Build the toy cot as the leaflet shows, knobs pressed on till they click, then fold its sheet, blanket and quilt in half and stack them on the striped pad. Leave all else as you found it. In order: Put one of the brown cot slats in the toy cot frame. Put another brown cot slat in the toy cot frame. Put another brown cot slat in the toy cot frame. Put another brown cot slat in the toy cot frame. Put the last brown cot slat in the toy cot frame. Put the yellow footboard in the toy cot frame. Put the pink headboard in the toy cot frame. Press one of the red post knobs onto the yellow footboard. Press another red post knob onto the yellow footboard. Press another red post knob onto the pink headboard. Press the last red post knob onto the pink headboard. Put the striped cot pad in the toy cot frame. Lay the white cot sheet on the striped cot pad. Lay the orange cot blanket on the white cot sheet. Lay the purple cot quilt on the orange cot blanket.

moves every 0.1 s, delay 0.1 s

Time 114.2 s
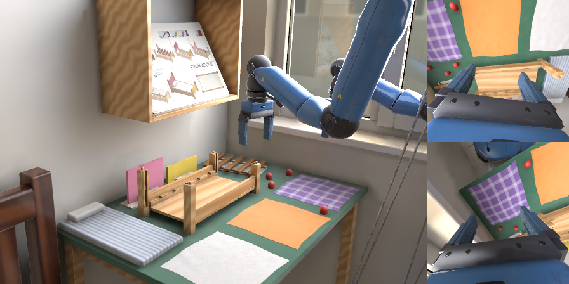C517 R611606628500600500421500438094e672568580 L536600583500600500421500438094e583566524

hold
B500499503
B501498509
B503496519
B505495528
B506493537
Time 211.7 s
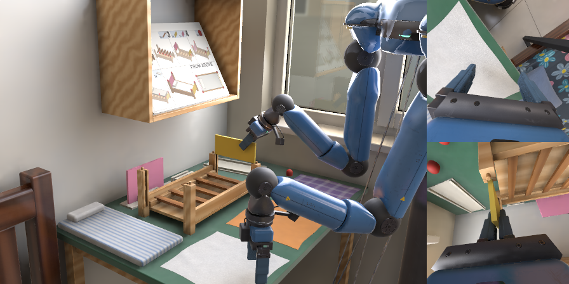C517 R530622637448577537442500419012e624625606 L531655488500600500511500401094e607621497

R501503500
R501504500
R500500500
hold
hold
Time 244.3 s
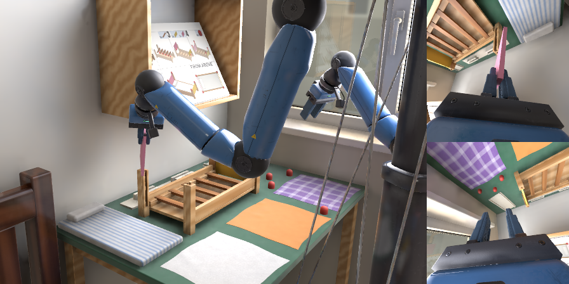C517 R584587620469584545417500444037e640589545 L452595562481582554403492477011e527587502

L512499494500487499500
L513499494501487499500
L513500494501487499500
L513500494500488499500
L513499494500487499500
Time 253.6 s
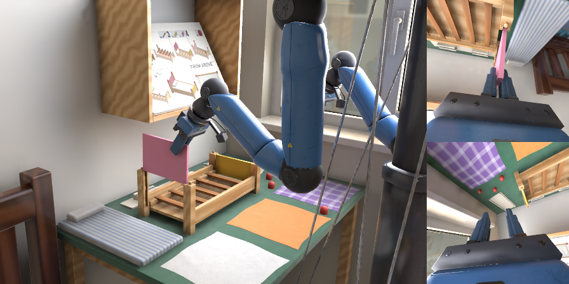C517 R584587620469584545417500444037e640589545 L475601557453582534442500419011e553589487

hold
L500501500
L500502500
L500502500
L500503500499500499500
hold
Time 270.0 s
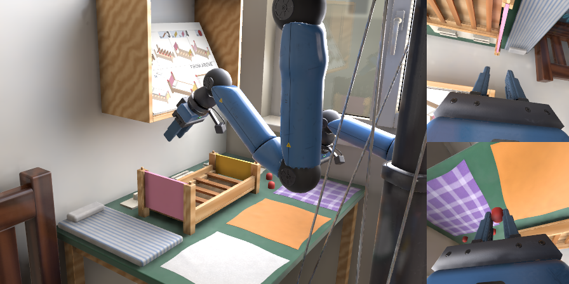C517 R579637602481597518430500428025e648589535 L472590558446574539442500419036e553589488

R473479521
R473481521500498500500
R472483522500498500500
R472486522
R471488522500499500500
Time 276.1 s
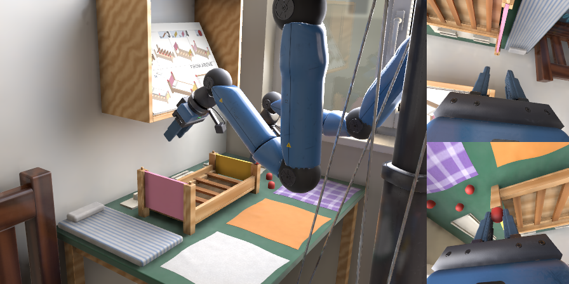C517 R541633630481597517433500426025e613579566 L473589558446574539442500419036e553589488

R500507500
R500508500
R501509500
R501510500
R501511500
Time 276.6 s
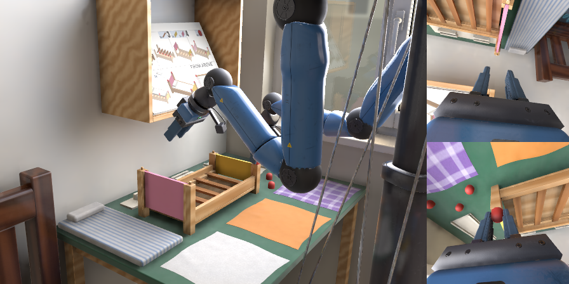C517 R542633629480596518433500426025e613579566 L473589557446574539442500419036e553589488

hold
R501512500
R501512499
R502512499
R502513499
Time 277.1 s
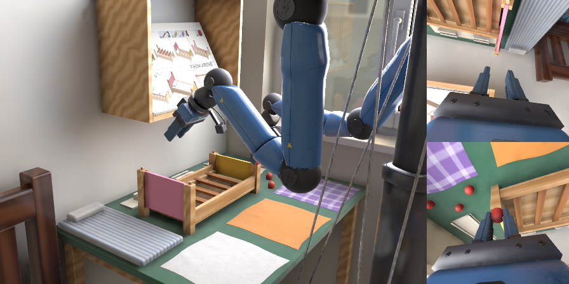C517 R542633629480596518433500426025e613579566 L473589557446574539442500419036e553589488

hold
hold
hold
R499501502500500500500
hold
hold
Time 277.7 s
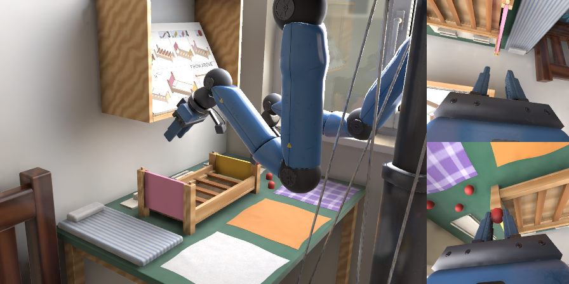C517 R541634630480596518433500426025e613579566 L473590558446574539442500419036e553589488

hold
hold
hold
R500500501
R500499501
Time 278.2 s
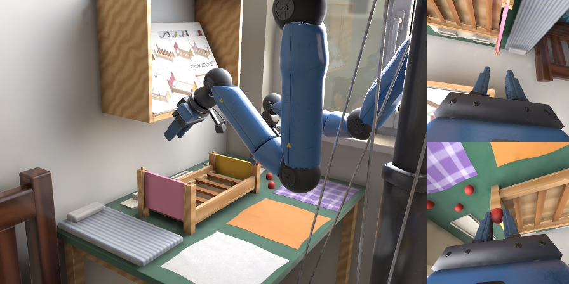C517 R541634630480596518433500426025e613579566 L472590558446574539442500419036e553589488

hold
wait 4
R499499501500500500513
hold
hold
hold
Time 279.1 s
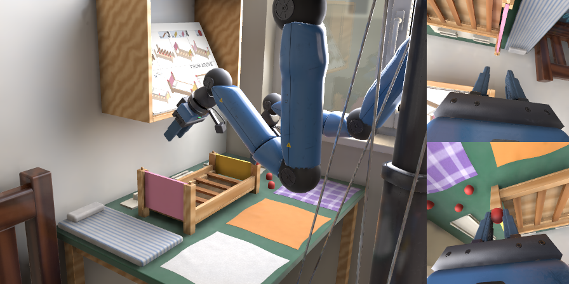C517 R541634630480596518433499425025e613579566 L473590558446574539442500419036e553589488

hold
hold
R501500500
hold
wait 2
R501494499
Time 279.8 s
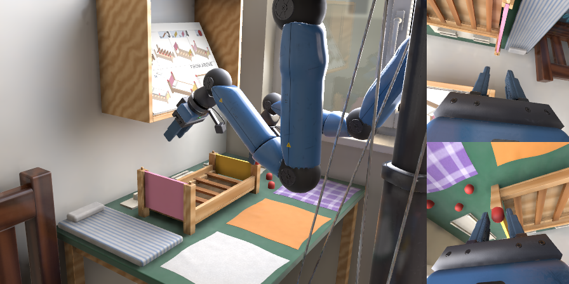C517 R541633630479596518433500425038e613579566 L472590558446574539442500419036e553589488

R502488497
R504482496
R507478497501501500500
R513478501502502501500
R518481506504504503500
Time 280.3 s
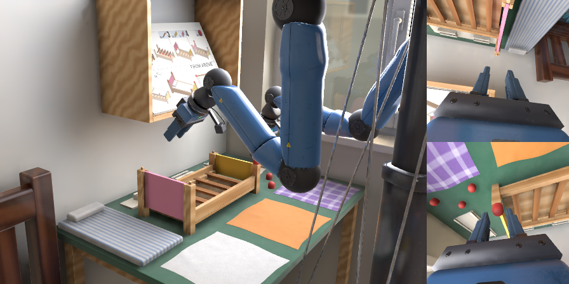C517 R544624629479596519433500426038e616581564 L472590558446574539442500419036e553589488

R524488513506506505500
R529493518507508506500
R531496520507508506500
R530497521508508506500
R529499522508508506500
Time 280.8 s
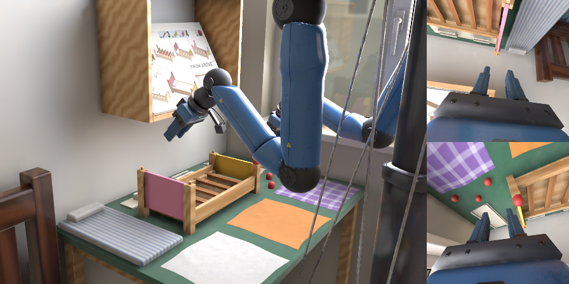C517 R560619639472589535423501437038e627585559 L473590558446574539442500419036e553589488

R528501524508508506500
R526505526508507505500
R525508527508506504500
R524509528507506504500
R523509528507506504500
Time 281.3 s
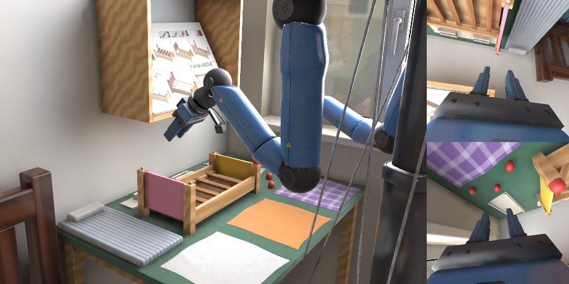C517 R573622652469581550416501446038e633587557 L472590558446574539442500419036e553589488

R522509526507505504500
R520508523507504503500
R516507519506504502500
R512505515504503502500
R509503511503502502500
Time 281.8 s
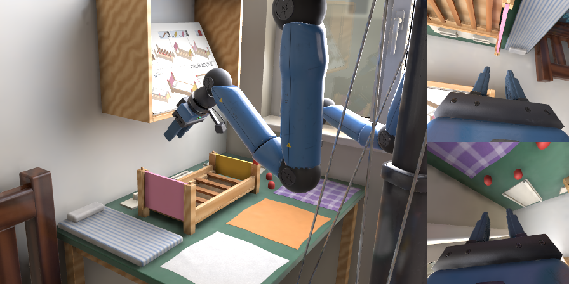C517 R584626667469572561411500454038e636587558 L473590558446574539442500419036e553589488

R507502508502502501500
R504501504
R501500501
hold
hold
R500502500 L500502500
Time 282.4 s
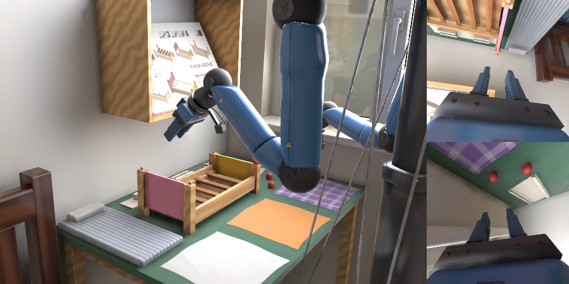C517 R586627669469571563410500456038e636587558 L472590558446574539442500419036e553589488

R500508500e500508499 L500508500e500508500
R500515500e500517499 L500516500e500517500
R500522500e500521499 L500522500e501521499
R500526500e500521499 L500525500e503520497
R500524500e500520499 L500524500e502520498
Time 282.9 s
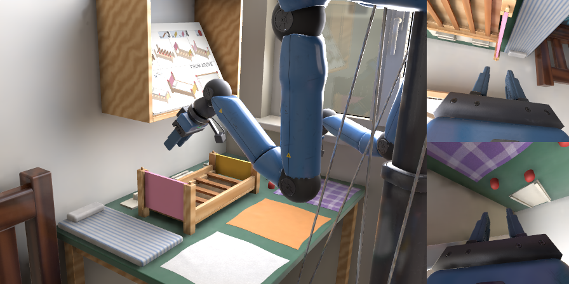C517 R586637669469571563410500456038e636595558 L472600558446574539442500419036e553597487

R500520500e500520499 L500520500e500520500
R500518500e500520499 L500519499e500520500
R500518500e500520499 L500519499e500520500
R500515500e500520499 L500516500e498520502
R500509500e500516499 L500509500e497517503
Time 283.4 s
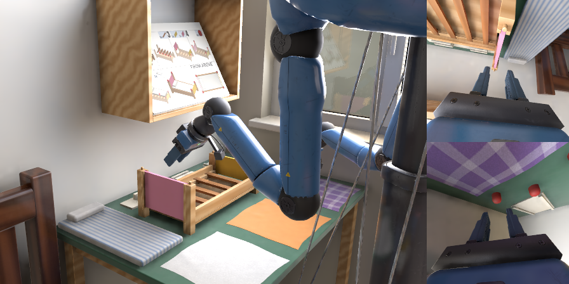C517 R586648669469571563410500456038e636606558 L472610558446574539442500419036e553608487

hold
hold
hold
hold
hold
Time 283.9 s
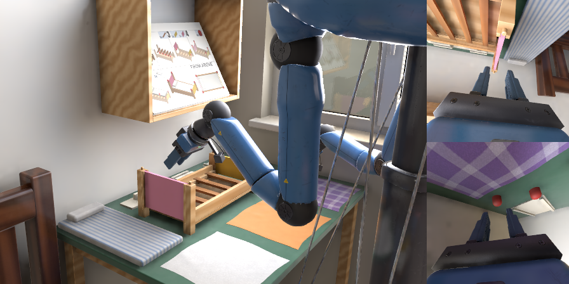C517 R586648669469571563410500456038e636608558 L472611558446574539442500419036e553610488

R499503501
R498505503
R497507506
R497509507
R496512509
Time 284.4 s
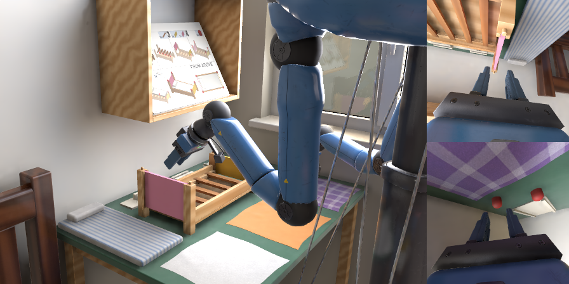C517 R584652671469571563410500456038e635607561 L472611558446574539442500419036e553610488

R495514511501500500500
R495513510
R496512508
R497510507
R498507506
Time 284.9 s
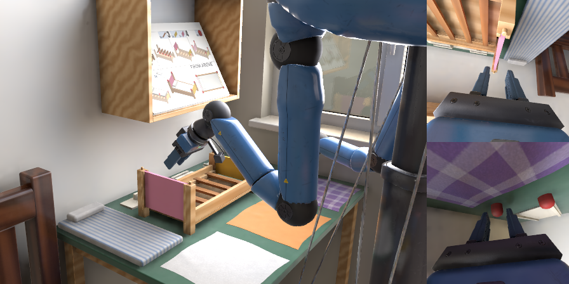C517 R582659676469571564410501456038e632605566 L472611558446574539442500419036e553610488

R498505504
R499504502
R499501502
hold
R500500500
